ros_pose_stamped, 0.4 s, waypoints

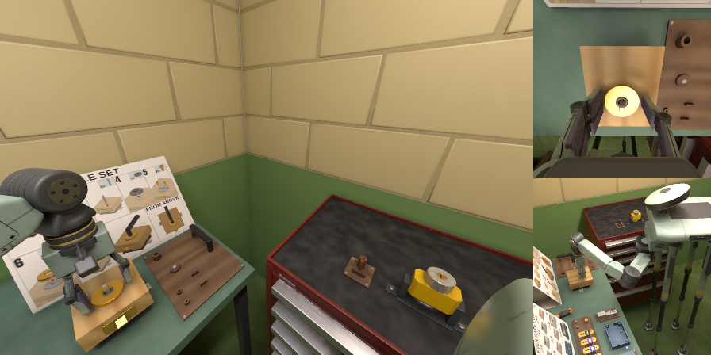R 638 96 91, 0 0 -100, 26 -97 0, 62. Base. Camera 232 -52 475, 75 -51 -42, -57 -82 0
pose: {position: {x: 0.6380, y: 0.0957, z: 0.0908}, orientation: {x: -0.992, y: -0.130, z: 0.000, w: 0.001}}
gripper: {position: 0.0625}
base: {forward: 0.0000, left: 0.0000, turn_left: 0.000}

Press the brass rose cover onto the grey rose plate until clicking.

pose: {position: {x: 0.6382, y: 0.0961, z: 0.0941}, orientation: {x: -0.992, y: -0.130, z: 0.000, w: 0.001}}
